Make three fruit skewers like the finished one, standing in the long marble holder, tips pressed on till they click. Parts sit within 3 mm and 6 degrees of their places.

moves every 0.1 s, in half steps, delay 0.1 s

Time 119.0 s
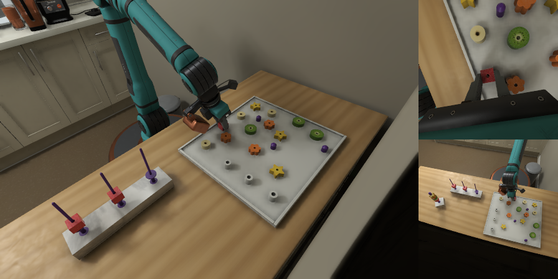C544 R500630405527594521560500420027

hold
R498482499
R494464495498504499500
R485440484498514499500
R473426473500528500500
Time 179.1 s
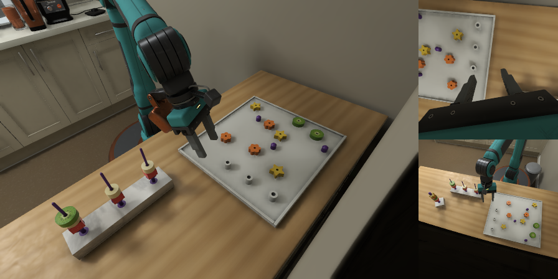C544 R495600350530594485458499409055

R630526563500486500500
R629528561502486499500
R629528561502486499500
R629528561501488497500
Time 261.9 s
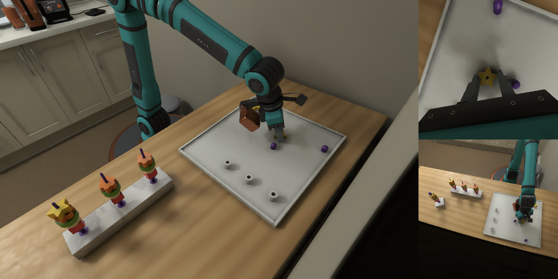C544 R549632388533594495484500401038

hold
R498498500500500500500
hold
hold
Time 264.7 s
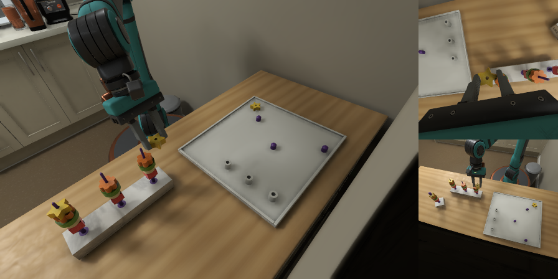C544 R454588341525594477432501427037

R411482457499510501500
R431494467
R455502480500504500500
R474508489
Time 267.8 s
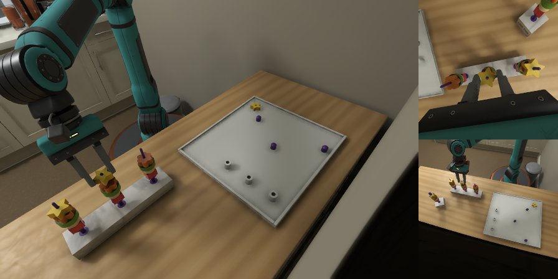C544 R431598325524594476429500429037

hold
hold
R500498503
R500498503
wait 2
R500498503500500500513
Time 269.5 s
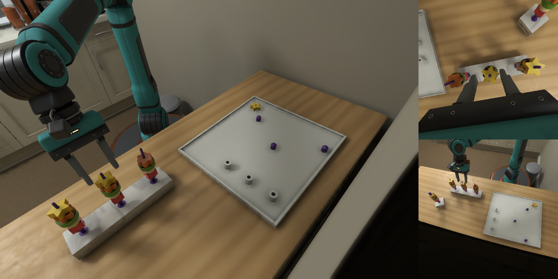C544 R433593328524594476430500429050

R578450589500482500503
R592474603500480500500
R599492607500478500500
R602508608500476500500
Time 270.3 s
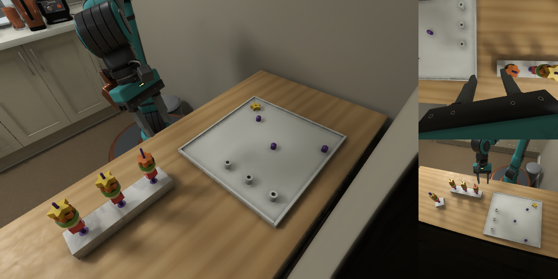C544 R464590360529594483450500413053

R601528608501470497500
R603528607502470499500
R603528607502468499500
R602528605502468499500
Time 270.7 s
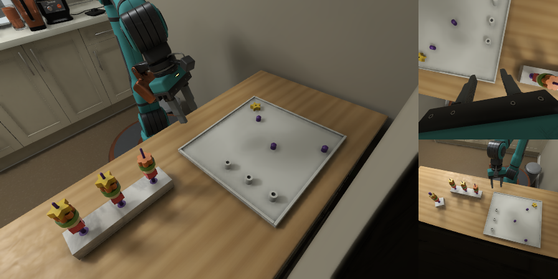C544 R480595378532594488466500406053

R601526606499468498500
R601526607499468498500
R601528607501470498500
R603528606502470500500
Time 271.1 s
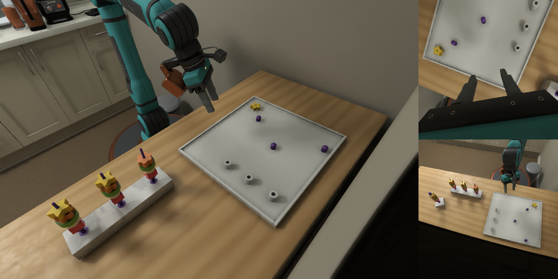C544 R497600395533594493483499402053

R602528606502472500500
R603530605502472500500
R602532605502472498500
R600538605502474498500
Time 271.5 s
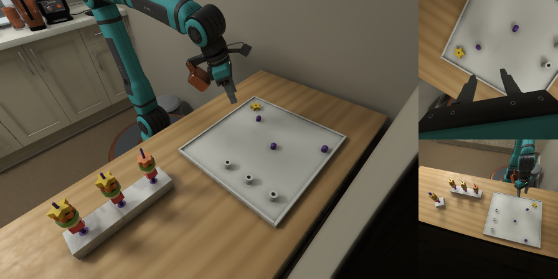C544 R514605412533594499498500400053

R598544602500476498500
R590554594500478498500
R580562582502482498500
R557564561502486498500
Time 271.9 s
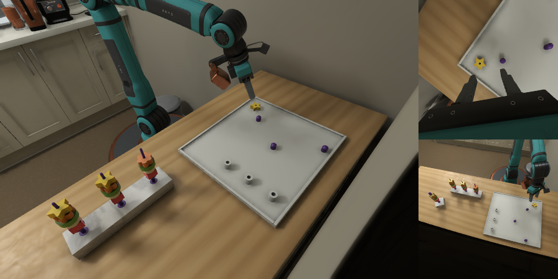C544 R530613428533594503511499401053

R538558540
R519544523
R509530511
R501516504
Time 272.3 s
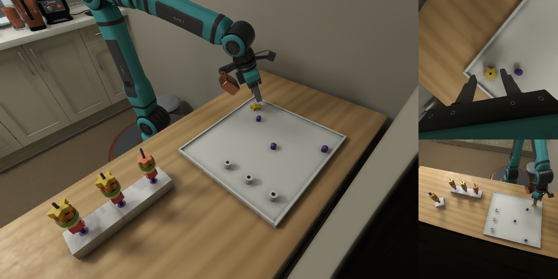C544 R535622433534594505514500401053

hold
hold
hold
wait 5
R498498500
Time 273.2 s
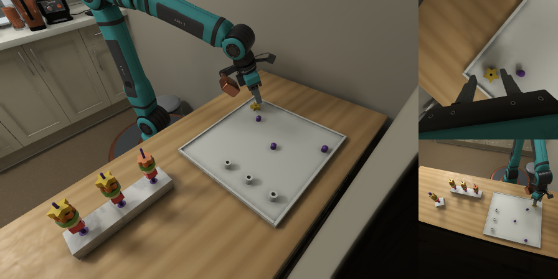C544 R535623433534594505514500401053

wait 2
R498512500
R498528500
R498542500
R496546499
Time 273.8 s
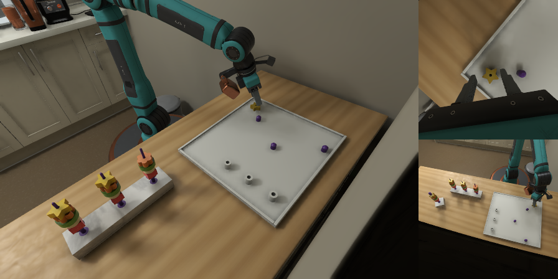C544 R535627433534594505514500401053

R498536500
R496526499
R498512502
hold
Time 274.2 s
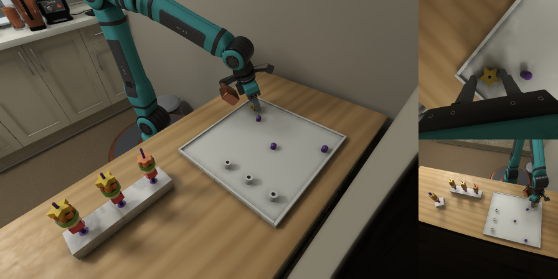C544 R535632433534594505514500401053

hold
hold
R498498500500500500497
hold
hold
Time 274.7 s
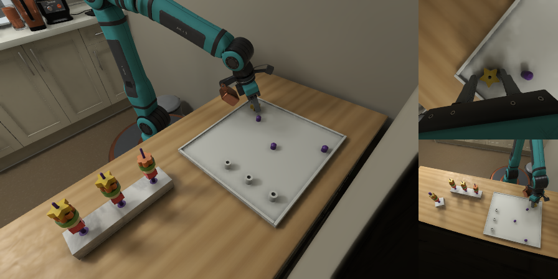C544 R535632433534594505514500401050

R500498500500500500497
hold
R498498502500500500497
R498498502
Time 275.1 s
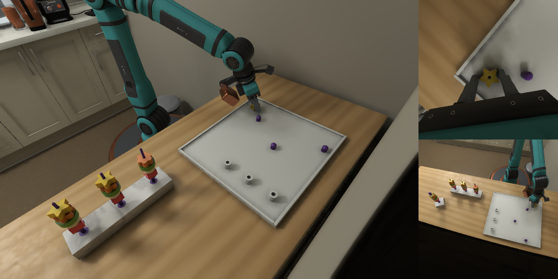C544 R535633433534594505514500401044

R498496502500500500497
hold
R498498500500500500497
hold
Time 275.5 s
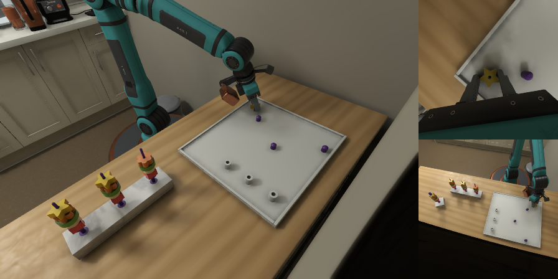C544 R535632433534594505514500401038

R498498500500500500497
hold
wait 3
R492486497
R485472490
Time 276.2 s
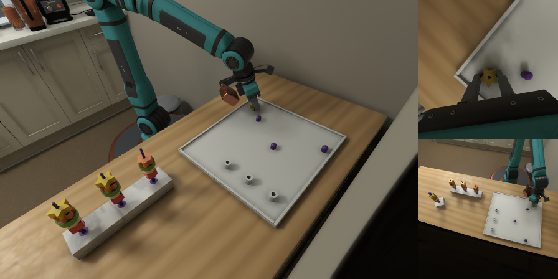C544 R535632432534594505514500401037

R468456473500502500500
R451446459500504500500
R430442439500508500500
R415442426498508500500
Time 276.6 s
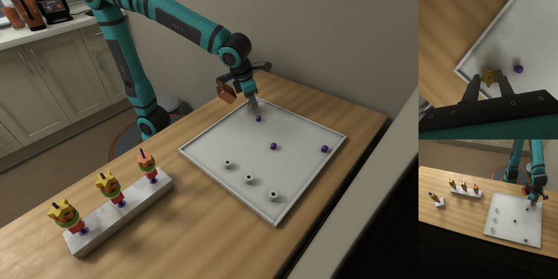C544 R529626428534594505513501401037

R406444418498510500500
R403446415498510500500
R400450412500512500500
R399452411500512502500
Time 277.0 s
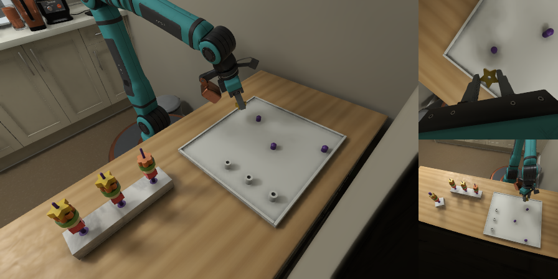C544 R514617414535594503508500400037

R400452411500514502500
R399452411498514502500
R399452410498514502500
R399454411498514502500
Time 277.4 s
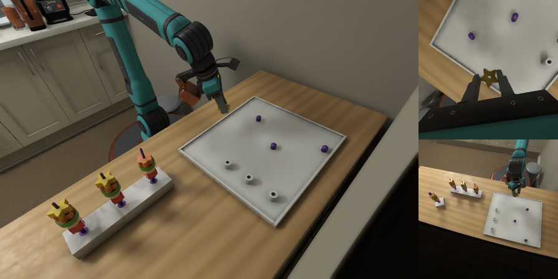C544 R498609399535594501500501400037

R400454411500514502500
R400454410498514500500
R398454410498514500500
R398454410498512502500
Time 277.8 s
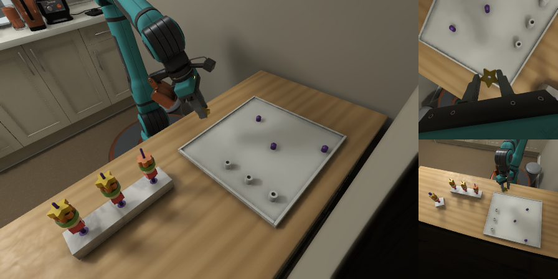C544 R482601384535594498493500400037

R398454410500512502500
R401454411500512502500
R406456416500510502500
R413460425498508502500
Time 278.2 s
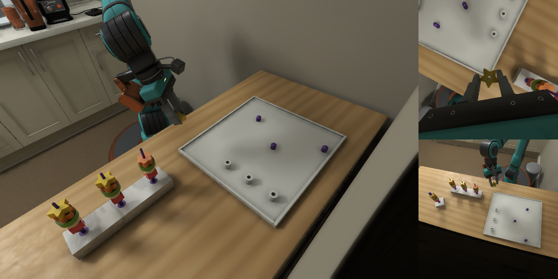C544 R465594370534594496486501401037

R428468438498506502500
R444476452
R462482468
R476488480
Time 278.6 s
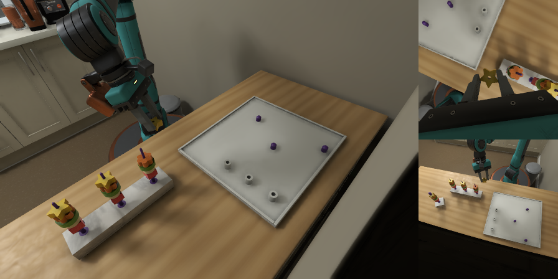C544 R454589359534594494483500401037

R488494490
hold
R498496500
hold
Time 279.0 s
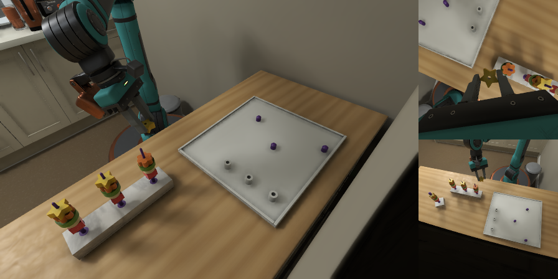C544 R451588357533594494483500401037

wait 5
R501498504
hold
hold
hold
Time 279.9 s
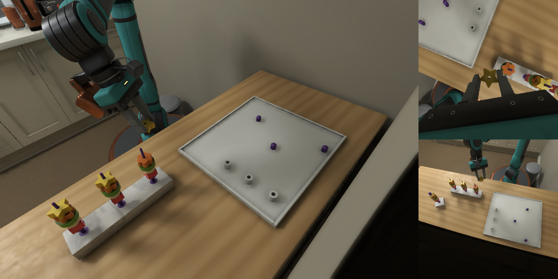C544 R452588357533594494483500401037

R498498490
R496498476
R492500457500502498500
R490500445
R490502443
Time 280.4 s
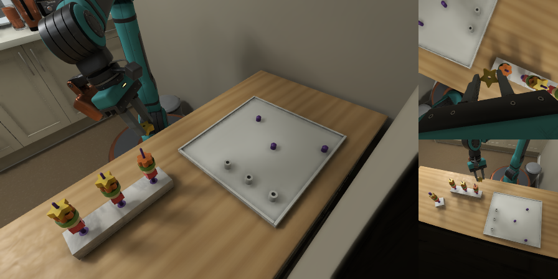C544 R451588353534594494482500402037

R491504449500502500500
R492508467
R495514483
R499516494
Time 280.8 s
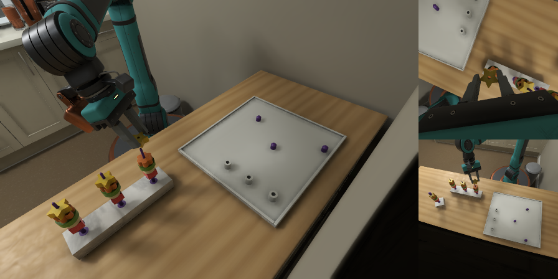C544 R449589345534594494481500402037

R500518498
R500524500
R500530502
R501536504
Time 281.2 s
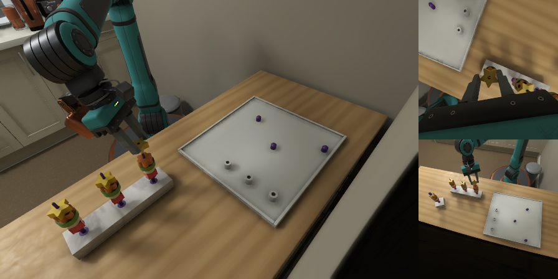C544 R449593344534594494481500402037

R501536504
R500530502
R498522502
hold
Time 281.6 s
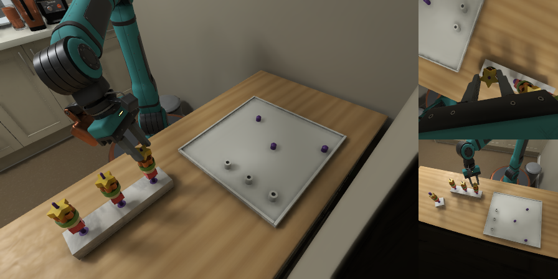C544 R449599344534594494481500402037

hold
R500500502
hold
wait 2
R501496504500500500513
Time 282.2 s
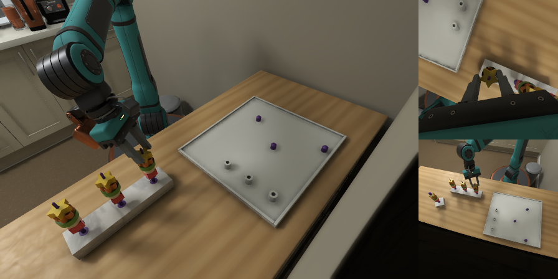C544 R449600344534594494481500402037

hold
hold
R500498502
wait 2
R501482504
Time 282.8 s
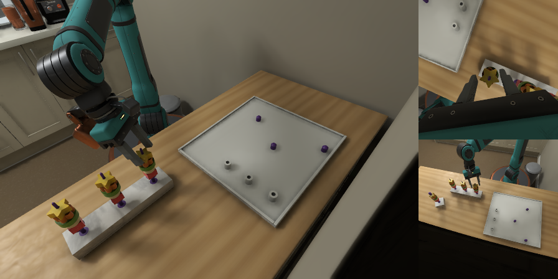C544 R449600344534594494481500402050

R505468507
R523456516
R547456524
R580472534
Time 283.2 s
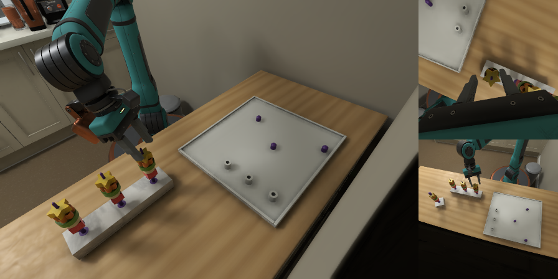C544 R453595346534594494481500402050

R606492541500500500497
R623510546
R629520548500500500497
R632524550500500498500
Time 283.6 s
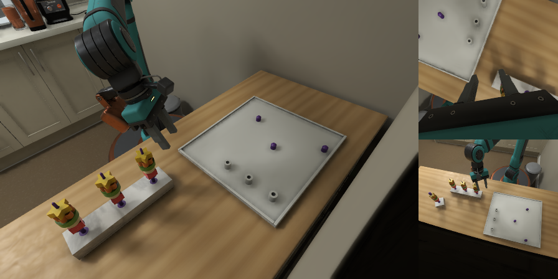C544 R471595352533594494481500402044

R632526550500500498497
R632526550
R631528548500500498497
R632528550
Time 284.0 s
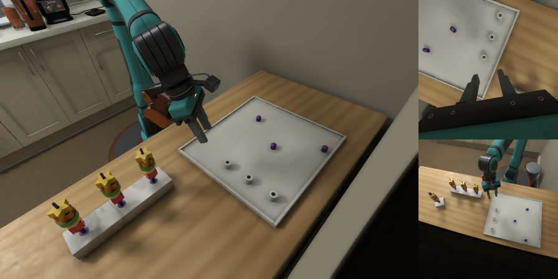C544 R493600360533594493481500402038

R632528550500500498497
R632530548
R630534548500500498497
R629540546
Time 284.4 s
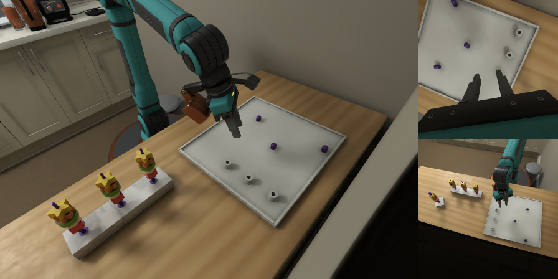C544 R515605368533594493481499402032

R625546545
R614556541
R597562536
R571562527
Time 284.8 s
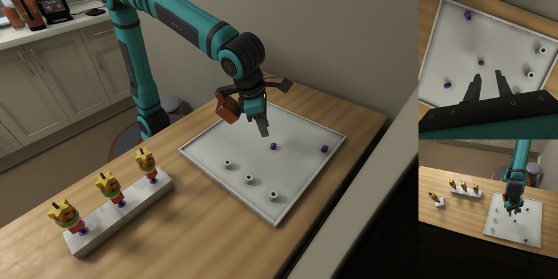C544 R534614374533594493481499402032

R544554518
R522542510
R509526504
R502514502
